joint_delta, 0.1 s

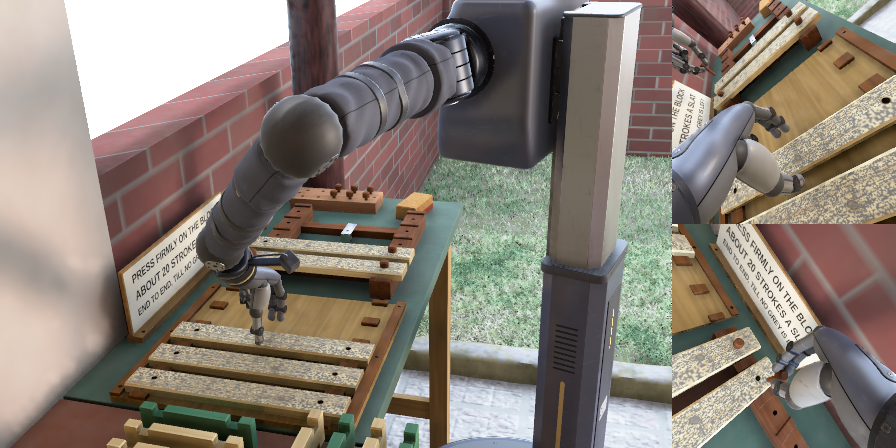R joints 64 13 -85 88 44 -57 35, 532 95 108, 0 0 -100, 71 71 0, 8, tips 16 35 124, 24 56 125, 6 60 125, -10 42 56, -22 42 51. L joints 77 92 -122 108 127 -35 -93, 303 383 45, 0 0 -100, -28 96 0, 61, tips 15 -9 125, 24 -84 125, 6 -85 125, -10 -41 65, -22 -39 60. Torso joints 773. Base. Camera -424 1211 691, 52 -76 -39, -83 -55 -5

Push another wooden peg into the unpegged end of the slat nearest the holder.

R491488497487490508502492t501515495i498493497m500491496r500500500l500500500 L500500500501499500502501t500500500i500500500m500500500r500500499l501500499
